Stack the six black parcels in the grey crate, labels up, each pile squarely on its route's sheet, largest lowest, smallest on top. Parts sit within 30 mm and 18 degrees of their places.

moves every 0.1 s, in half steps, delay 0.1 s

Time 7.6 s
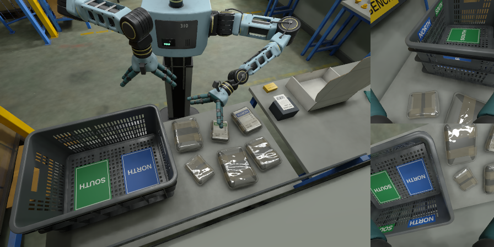C557 R469617370500600500600500502112t519406613i519594613m481594613r481406613e407569415 L521648360427535441441512580112t519595613i519405613m481405613r481595613e615604441

L437474658384620478500
L447460610322624458500
L463468584296624460500
L480484573293626466500e483480454
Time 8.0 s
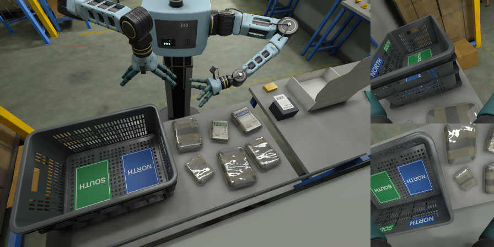C557 R469616370500600500600500502112t519406613i519594613m481594613r481406613e407569415 L511648390404521483494547588112t519595613i519405613m481405613r481595613e617608447

L499502567299628476500e481476454
L514514557310632482500
L530524540322636485500
L543530520335640487500
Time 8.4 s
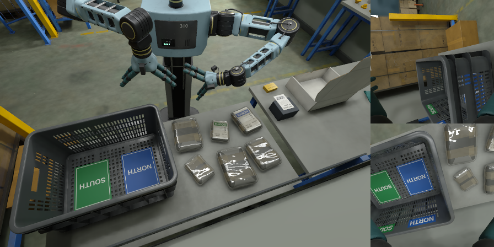C557 R469617370500600500600500502112t519406613i519594613m481594613r481406613e407569415 L510647402410539519536591481112t519595613i519405613m481405613r481595613e615605440

L553530501351640487500
L560528483367638484500
L565520471382636482500
L565512461398630478500
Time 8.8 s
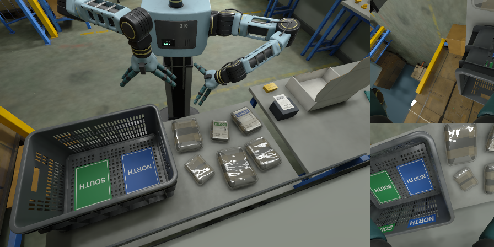C557 R469617370500600500600500502112t519406613i519594613m481594613r481406613e407569415 L517652404432566532498542409112t519595613i519405613m481405613r481595613e612602434

L564504453412622476500
L561496447426614474500
L557488446438604472500
L551482448447592471500e485492478
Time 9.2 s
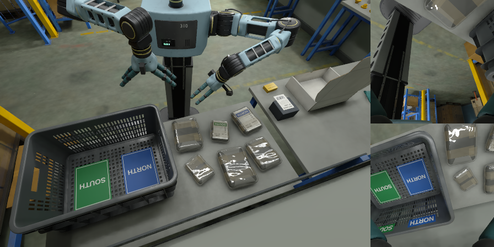C557 R469617370500600500600500502112t519406613i519594613m481594613r481406613e407569415 L530655396466591523429492430112t519595613i519405613m481405613r481595613e609599430

L544478451456580472500
L538476456466568474500
L531476463472556476500
L524480470479544481500
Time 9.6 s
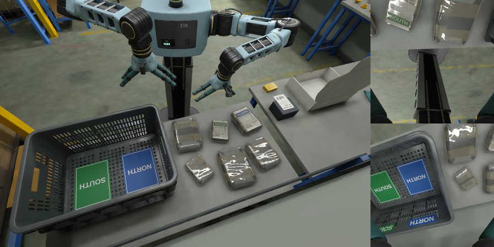C557 R469617370500600500600500502112t519406613i519594613m481594613r481406613e407568415 L538652388488599509404491474112t519595613i519405613m481405613r481595613e607597427

L517484479486532484500
L510488488490520489500
hold
L502496500498504498500
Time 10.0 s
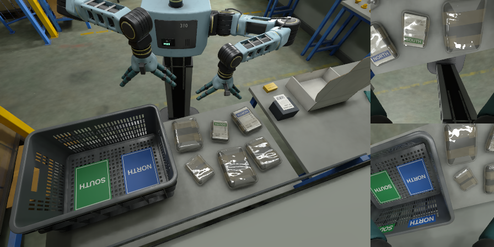C557 R469617370500600500600500502112t519406613i519594613m481594613r481406613e407568415 L542650383499600501400499496112t519595613i519405613m481405613r481595613e605596426

hold
hold
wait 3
L497498505
hold
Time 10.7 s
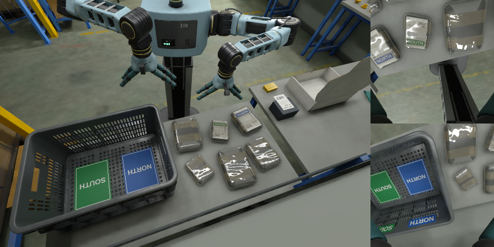C557 R469617370500600500600500502112t519406613i519594613m481594613r481406613e407568415 L542649383500600500400500497112t519595613i519405613m481405613r481595613e606596426

hold
hold
hold
B505499506
B513498518
